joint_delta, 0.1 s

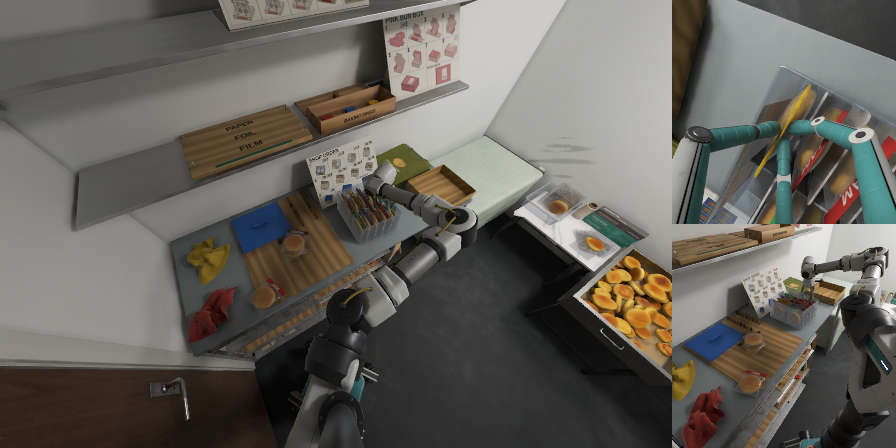R joints 68 130 -91 104 81 -74 -66, 21 -835 131, -21 -23 -95, 68 67 -31, 8, tips 0 -10 199, 9 5 200, -9 5 199. Torso joints 391. Base. Head -68 56. Camera 13 -79 1054, 21 -51 -84, -93 -37 0

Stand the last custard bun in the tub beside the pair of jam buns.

R500500500500500500500493t500502499i495498499m504498499 B500500500 E501500
